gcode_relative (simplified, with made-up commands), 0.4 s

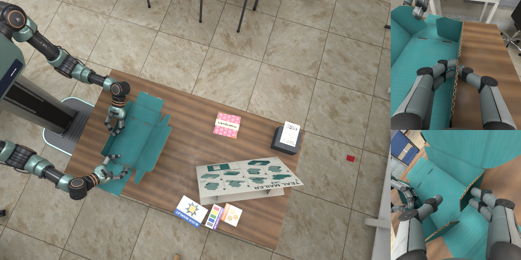R 634 -83 78, 28 72 -64, 71 -60 -37, 51, tips 0 -34 146, 12 36 147, -12 33 147. L 513 36 52, 10 -81 -57, -99 -13 2, 0, tips 0 7 144, 12 -5 145, -12 -8 146. Base. Camera 1028 -61 1327, -11 22 -97, 90 43 -1

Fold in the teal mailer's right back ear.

T1 G91 G1 X5.7 Y53.5 Z-18.8 A-0.8 B-1.5 C0.5 S49.4
T1 M100 (index) 0.0 -1.2 0.0
T2 G91 G1 X0.0 Y0.0 Z0.0 A0.0 B0.0 C0.0 S0.3
